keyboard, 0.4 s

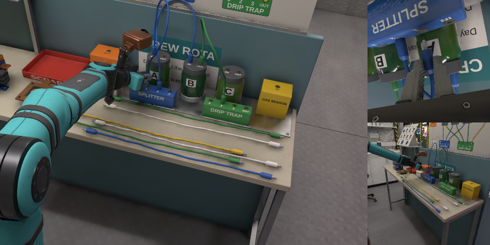R -73 748 1055, 52 43 74, -82 0 57, 14. Camera 860, 5 67 74, 100 -7 0

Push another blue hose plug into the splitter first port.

> f13 w1 x14
